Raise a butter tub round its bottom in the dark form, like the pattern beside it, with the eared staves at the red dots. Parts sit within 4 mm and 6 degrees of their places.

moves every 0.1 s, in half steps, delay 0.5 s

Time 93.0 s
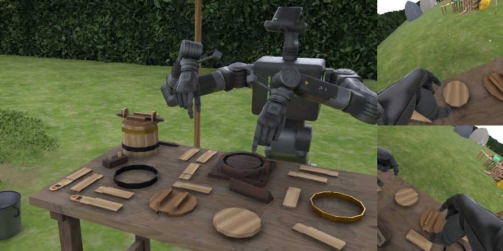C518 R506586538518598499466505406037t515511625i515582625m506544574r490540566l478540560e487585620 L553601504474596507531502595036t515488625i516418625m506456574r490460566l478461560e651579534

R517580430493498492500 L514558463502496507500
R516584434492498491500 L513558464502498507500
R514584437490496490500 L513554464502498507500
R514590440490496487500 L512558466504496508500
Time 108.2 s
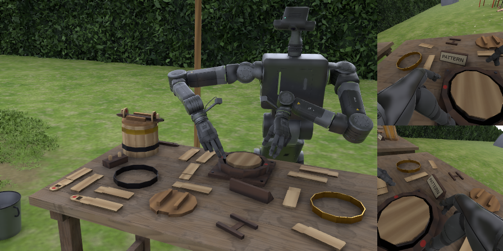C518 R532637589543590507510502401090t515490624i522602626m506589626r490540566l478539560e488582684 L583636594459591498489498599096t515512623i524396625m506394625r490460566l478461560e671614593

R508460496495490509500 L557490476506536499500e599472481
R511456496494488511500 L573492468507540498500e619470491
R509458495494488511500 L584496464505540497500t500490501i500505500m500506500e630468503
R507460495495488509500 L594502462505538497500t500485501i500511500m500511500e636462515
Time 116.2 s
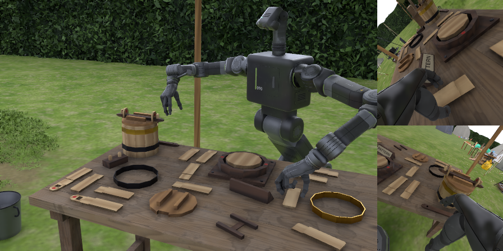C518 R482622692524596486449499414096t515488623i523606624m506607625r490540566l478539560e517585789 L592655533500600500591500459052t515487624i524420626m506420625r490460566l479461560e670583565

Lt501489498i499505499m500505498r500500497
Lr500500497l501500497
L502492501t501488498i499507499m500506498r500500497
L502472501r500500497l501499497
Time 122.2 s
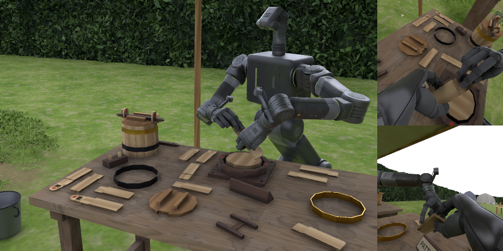C518 R548608575557552437486430430006t515536625i524557626m506557625r490540566l478539560e525628695 L556617562510565575586456527038t515481624i523428626m507427625r490458556l478458551e646582558

Rt501511496r500500497 Lt499500500i499500500m501500500r500501500
Rm500495498r500500497l501500497 Lt499501500i499499500m501499500
Rr500500497 Lt500501500i500498500m500498500
Lt500502500i500497500m500497500
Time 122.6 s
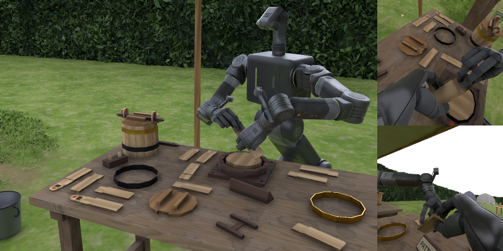C518 R548608575557552437486430430005t515536624i524556626m507556625r490540566l479539559e525628695 L556617562510565575586456527038t516481624i524428626m506427625r490457556l478458551e646582558

Rr500500497l500500498 Lt500505500i500493500m500494500r500500501l500501501
Lt500505500m500494500r500501502l500501503
Lt500503500r500501506l501503504
Rr499501499l500501499 Lr500501505l501502505
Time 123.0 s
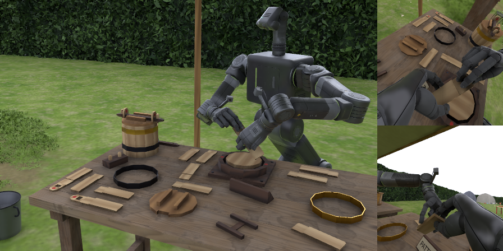C518 R548608575557552437486430430004t515537624i524556626m506556625r490540561l479539555e524628695 L556617562510565575586456527042t515483625i523426626m507426625r490458556l478458551e646582558

Ll500501503
Lr500500502l500500502
Rt501510497r500501499l500501499 L500496500r500500502l500500502
R500498503504500501500 L498482486
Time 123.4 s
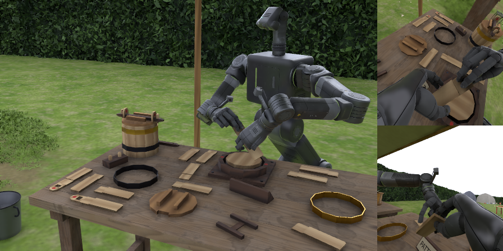C518 R548608575557552437486430430004t515537624i524556626m506556625r491540558l479539553e524628695 L556617562510565575586456527051t515487625i523420626m507420625r490458557l478459552e646582558

R500498503511500506500 L499470466r500500502l501500502
R502496501518502509500r500502499l500501499 L511476440486496502500r500500502e495480496
R503494500524502511500 L526494424472492503500l500500502e523478500
R504490498527502514500 L541508412465490503500l500500501
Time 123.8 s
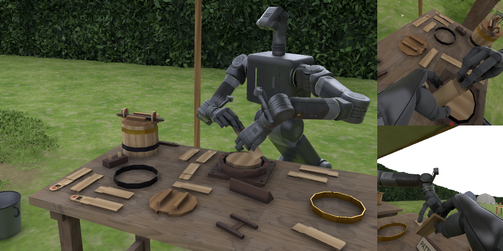C518 R548608575557552437486430430004t515537624i524556626m506556625r490540557l478541552e524628695 L556617562510565575585456527054t515488625i523419626m507419625r490459563l478461557e646582558

R505490497529504515500 L545518413466490501500
R503490492530506513500 L545526413469490501500
R502490491529508512500 L548528413470492499500
R499490492529510512500 L547530415473494499500
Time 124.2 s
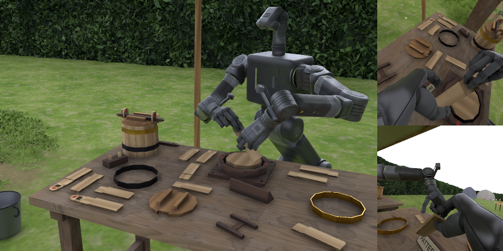C518 R547608575553563443489438422004t515537624i524556626m506556625r490542556l478542551e520623693 L558613550508572569585459533054t515488625i523419626m507419625r490459565l479461559e646579558

R501490493529510512500 L547530415473494499500
R503490492527512511500e490438464 L548530416473494499500
R503490492526514513500e485428468 L550530414471494498500
R501490493526516513500e487424472 L548530416471492498500
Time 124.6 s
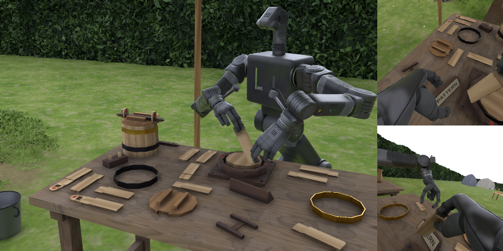C518 R548608573546577455492453412004t515537624i524556626m506556625r490543556l478542551e517616688 L567618533504584553583468546054t515488625i523419626m507419625r490459566l479461560e651578558

R501492496523518513500e495424468 L547530415471492498500
R502492497522520514500e501426470 L547530415471492498500
R501494498522520514500e505428471 L545532416472492496500
R503494500519520515500e511430470 L544532418468492495500
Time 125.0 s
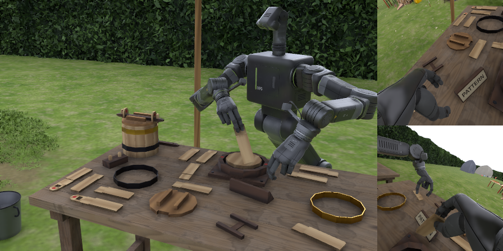C518 R548607572535588468487470405004t515537624i524556626m506556625r490543556l478542551e516605681 L577626514503593537581476554054t515488625i523419626m507419625r490459566l479461560e654579559

R503496500518522516500e516428470 L543534419467492494500
R503496500514522518500e521434470 L536532432467490494500
R502496501512522517500e525440471 L528530445468490495500
R503496502507514511500 L515516468478494496500
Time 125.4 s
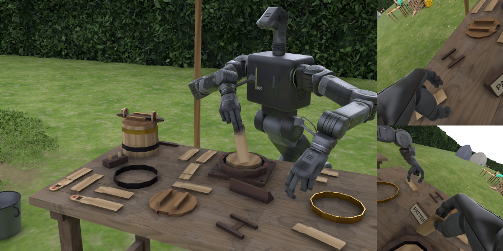C518 R547606570523595479477485404004t515537624i524556626m506556625r490543556l478542551e514590676 L587633495503598518577486562054t515488625i523419626m507419625r490459566l479461560e656580560

hold
R501498506502500501500 L498496503497500500500
R499496504
hold
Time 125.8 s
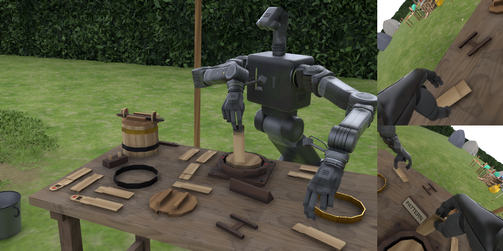C518 R547606570509599488463492407004t515537624i524555626m506556625r490543556l478542551e516575670 L595641478507600496572498569054t515488625i523419626m507419625r490459566l479461560e654582560

R503502502 L501516506
R503514505500504500500e503494500 L501552506500498500500
R504522511502506501500e504490495 L498568506
R503522512503504500500t502510497m499494497e501490498 L499558504
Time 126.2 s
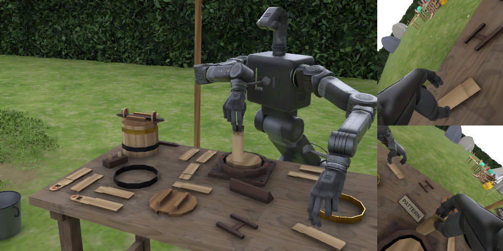C518 R547606570505599491459493409004t515537624i524555626m506556625r490543556l478542551e518571668 L597642475509599489571501570054t515488625i523419626m507419625r490459566l479461560e654583560

R504518514e499498502 L499536504t500494500i500505500m500506500
R504512514 L500520503t500489500i500511500m500511500
R506512515 L499510504t500488500i500512500m500512500
R506514515 Lt500496500i500501500m500501500
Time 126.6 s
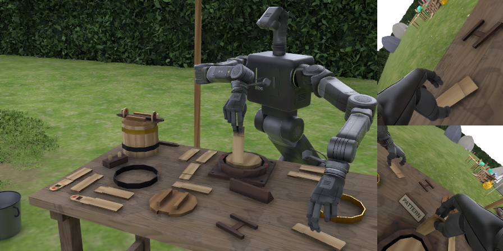C518 R548608571504599491458494410004t515537624i524555626m506556625r490543556l478542551e518571668 L597649475509599489571501571054t515488625i523419626m507419625r490459566l479461560e654585560

R504516511 L503502505500500500500t501496499i500501499m500501499l500500499
R502518507 Lt502492498i500503499m499503498r500500497l501500497
R502516504 L502502504t502491498i500505499m499506498
R502512507496500502500 Lt502489498i500507499m500507498r500500497l501499497
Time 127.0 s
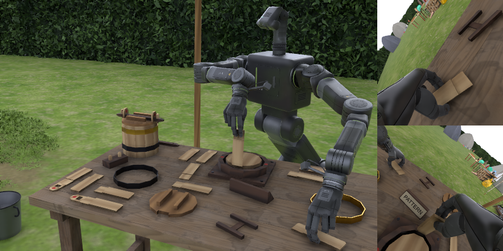C518 R549612573505600492457495410004t515537624i524555626m506556625r490543556l478542551e517570669 L596656475508599489571502571040t514482625i523427626m507426626r490459566l479461560e651589560

R504506508495500503500 L502490504r500500497l501500497
R503504510492500504500 L502468504l500500498
L500452503i499505499r500500497l500500498
R502498507 L499456504t500492499i499503499m499504499r500500497l500500498
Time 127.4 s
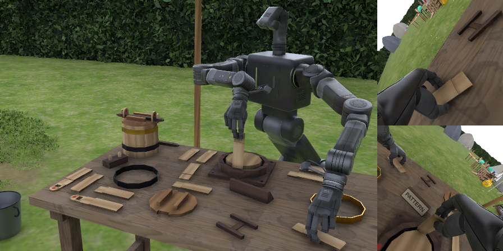C518 R549616574505600492457495410004t515537624i524555626m506556625r490543556l478542551e517572670 L596657475508599489571502571040t515481624i524426625m506426625r490459563l479461557e651589560

L501472506l500499498
R500498503 Lm500504499r499499498
L500494503i500504500l500499499
hold
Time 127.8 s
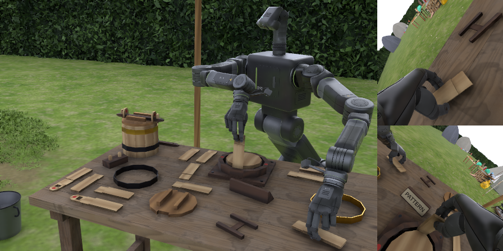C518 R550618575503599488457490410004t515537624i524555626m506556625r490543556l478542551e515574671 L596653475508599489571502571039t516481624i524427625m507427625r491460561l479461555e652588560

Lr500498499l500499499
hold
hold
R499496504
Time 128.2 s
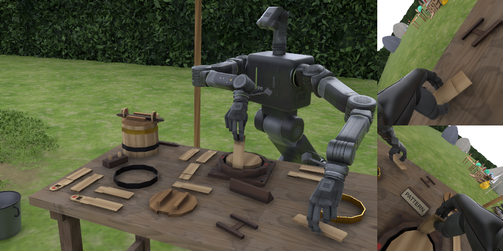C518 R550618575503599488457490410004t515537624i524555626m506556625r490543556l478542551e515574671 L597649476508599489571502571039t515481624i523427625m506426625r490459558l479460552e654586560

L499494504
hold
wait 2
R500510503497500500500 L492488517510508500500
R500524503497498500500t500508498i499495498m500497498 L481480534523516500500
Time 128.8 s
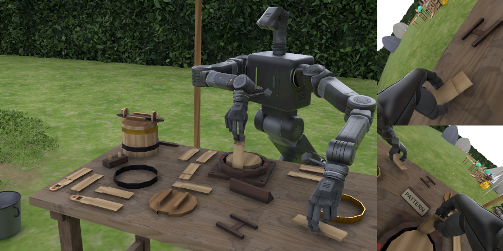C518 R550618575503599488457490410004t515537624i524555626m506556625r490543556l478542551e515574671 L596649475508599489571502571039t515481624i524427626m507426625r490457557l478459551e654586560

R500524503t500503499i500498499m500499499 L469472549529522502500
R500512503t500499500i500501500m500501500 L463470560529522502500e478488493
R500504503i500502500m500501500 L457466571530522503500
R502500504t500498500i500502500m500502500 L452464577530520503500t499491499
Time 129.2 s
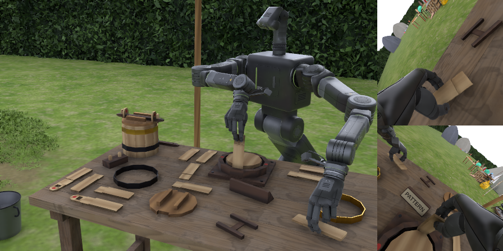C518 R550618575503599487457489410004t515537624i524555626m506556625r490543556l478542551e515574671 L596648477508599492572500570039t515481624i524427626m507426625r490457557l478459551e653585560

Rt500498500i500503500m500502500 L449464582529518502500t499492499
R500494503t500495500i500507500m500505500r500499501l500499501e502490497 L450468583526518503500t500491499
R500470503t500495500i500507500m500506500r500497503 L449468584525518504500t501492499
R500444503497500500500r500498506l501498505 L449470584525516504500t501491499
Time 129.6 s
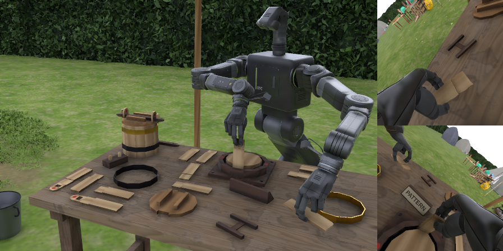C518 R549622575503599487458489410006t515535625i524556626m506557625r490543556l478542551e515577672 L589644486507599508581490558039t515481624i524427626m507426625r490457557l478459551e650584559

R501434508487494500500r500499504l501499503 L450472586525514504500t501492499r500500499
R497438510476488501500i499500500r500500503l501499506 L449472587526514505500
R494452511472486503500r500500502 L449474587528514504500e480498500
R492466507471484505500r500500502l500499504 L449474587528514504500e476500499
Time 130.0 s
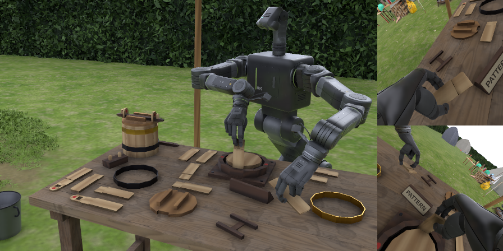C518 R549622575503599487458489410014t515532625i524562625m506561625r490542557l478541551e515576672 L579637504507596527588481544039t514481624i524427626m507426625r490457557l478459551e648583559

R493480499471482505500r500500502 L452478587528514504500
R493488492472482506500r500500502e482520526 L455480587529512505500
R493494489472482506500r500500502e486528524 L456484585531512506500
R491496488471482508500r500500502e488532521 L459486582533512506500
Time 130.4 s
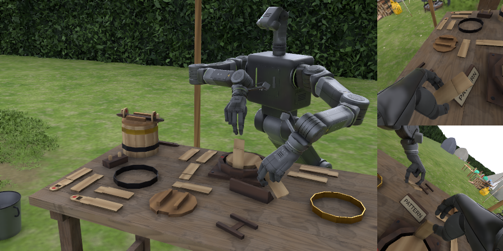C518 R549608576503596474464476410020t515529624i524565625m506564625r490540562l479539558e510572677 L567631524508589545593478529039t515481624i524427626m507426625r490457556l478459551e644583558

R493498489473482509500 L462488574535508504500
R493498492474484510500 L469490562530506503500
R497498498483490505500 L483492538520502503500
R499498502493496502500
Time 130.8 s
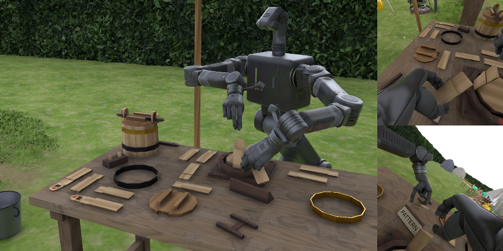C518 R547605574503589455477457413020t515529624i523564625m506564625r490540565l478539560e505577683 L557627541510578561596477515039t515481624i524427626m507426625r490457556l478459551e639585558

hold
hold
hold
hold
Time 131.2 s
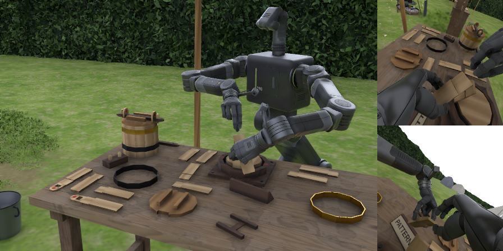C518 R546605571504581442489443419020t515529624i523564625m506564625r490540566l478539560e504582686 L550625554511565575597477506039t515481624i524427626m507426625r490457556l478459551e635588559

hold
L500498503
hold
L500498503
